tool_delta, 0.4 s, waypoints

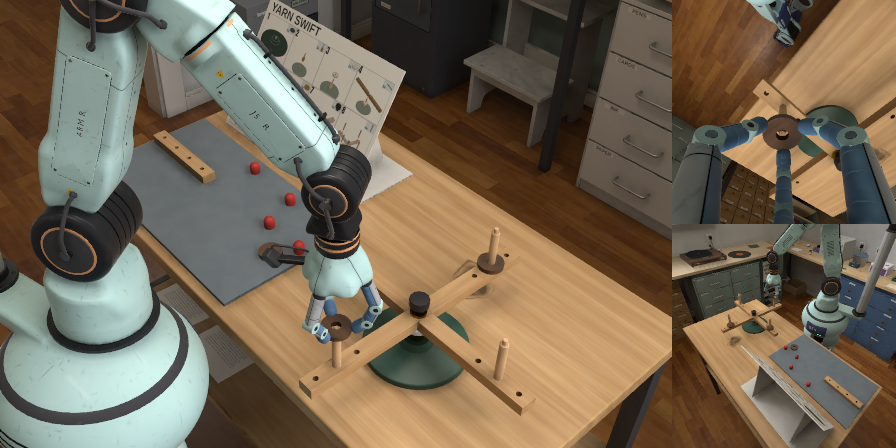R -3 860 780, 0 100 0, 62 0 79, 39, tips 0 -30 146, 23 14 145, -23 13 146. Base. Camera 1039, 0 65 76, 100 1 0

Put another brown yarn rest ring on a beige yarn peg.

R501500512500500500485t500505499i496496498m505497499 B500500500
